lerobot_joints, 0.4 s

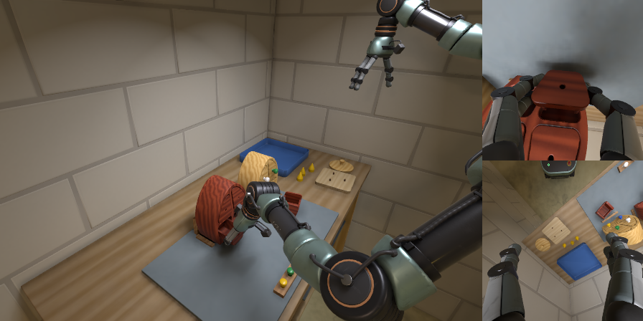R joints 105 -24 10 7 -114 -64, 621 19 1350, 0 0 -100, 0 100 0, 126, tips 0 -75 146, 12 74 147, -12 74 147. L joints -2 49 90 37 -65 -51, 502 553 926, 39 20 -90, -57 82 -7, 52, tips 0 35 145, 12 -33 146, -12 -36 147. Torso joints 829. Base. Camera -72 736 1520, 83 -29 -47, -32 -95 1
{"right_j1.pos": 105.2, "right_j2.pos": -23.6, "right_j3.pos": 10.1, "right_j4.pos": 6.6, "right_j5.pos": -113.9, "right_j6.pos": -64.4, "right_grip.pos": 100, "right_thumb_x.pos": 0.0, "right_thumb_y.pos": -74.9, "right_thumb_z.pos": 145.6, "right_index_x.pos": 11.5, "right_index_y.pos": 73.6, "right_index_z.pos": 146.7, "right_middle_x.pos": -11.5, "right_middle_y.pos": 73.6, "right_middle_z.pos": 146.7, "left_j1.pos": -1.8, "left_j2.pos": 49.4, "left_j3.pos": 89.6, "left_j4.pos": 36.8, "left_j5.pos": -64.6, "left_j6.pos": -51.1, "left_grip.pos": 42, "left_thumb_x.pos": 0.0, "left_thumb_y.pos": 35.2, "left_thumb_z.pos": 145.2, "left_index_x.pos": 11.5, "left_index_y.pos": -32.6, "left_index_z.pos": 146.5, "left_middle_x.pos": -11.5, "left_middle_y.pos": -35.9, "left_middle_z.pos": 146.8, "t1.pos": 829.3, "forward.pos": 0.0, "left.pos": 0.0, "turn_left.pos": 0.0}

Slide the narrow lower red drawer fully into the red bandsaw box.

{"right_j1.pos": 105.0, "right_j2.pos": -23.6, "right_j3.pos": 10.6, "right_j4.pos": 6.5, "right_j5.pos": -114.2, "right_j6.pos": -64.3, "right_grip.pos": 100, "right_thumb_x.pos": 0.0, "right_thumb_y.pos": -74.9, "right_thumb_z.pos": 145.6, "right_index_x.pos": 11.5, "right_index_y.pos": 73.6, "right_index_z.pos": 146.8, "right_middle_x.pos": -11.5, "right_middle_y.pos": 73.6, "right_middle_z.pos": 146.8, "left_j1.pos": 1.2, "left_j2.pos": 48.0, "left_j3.pos": 86.5, "left_j4.pos": 36.4, "left_j5.pos": -64.9, "left_j6.pos": -53.8, "left_grip.pos": 42, "left_thumb_x.pos": 0.0, "left_thumb_y.pos": 37.0, "left_thumb_z.pos": 145.2, "left_index_x.pos": 11.5, "left_index_y.pos": -34.2, "left_index_z.pos": 146.5, "left_middle_x.pos": -11.5, "left_middle_y.pos": -37.5, "left_middle_z.pos": 146.8, "t1.pos": 829.3, "forward.pos": 0.0, "left.pos": 0.0, "turn_left.pos": 0.0}
